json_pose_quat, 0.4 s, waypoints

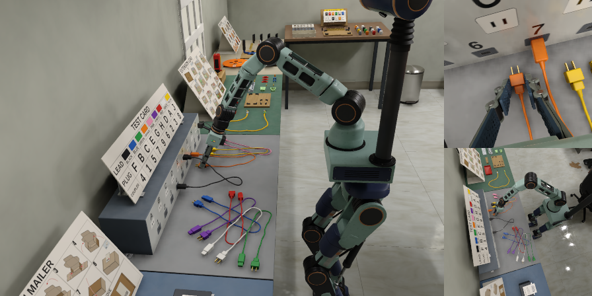R 641 -152 28, 43 1 -90, 3 -100 0, 29. Base. Camera 260 1380 968, 16 -86 -48, -99 -15 -7
{"arm": {"position": [0.641, -0.152, 0.028], "rotation": [0.003, -0.976, -0.017, -0.219], "gripper": 0.029}, "base": [0.000, 0.000, 0.000]}

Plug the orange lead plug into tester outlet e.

{"arm": {"position": [0.641, -0.152, 0.027], "rotation": [0.003, -0.975, -0.017, -0.220], "gripper": 0.035}}
